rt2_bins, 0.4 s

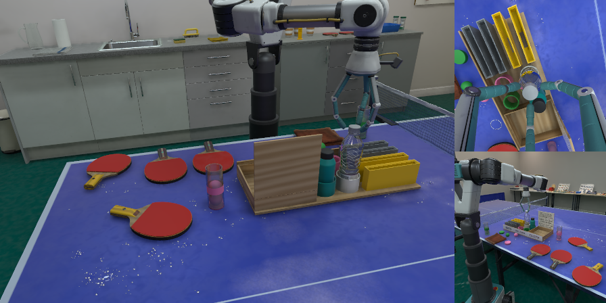R 646 -173 217, 0 0 -100, 35 -94 0, 44, tips 0 -28 200, 25 14 199, -25 15 200. Base. Camera 1212 -918 576, -78 45 -44, 52 85 -4

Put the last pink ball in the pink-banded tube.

0 119 130 138 128 128 98 182 128 126 128 130 130 128 126 129 128 128 128 128
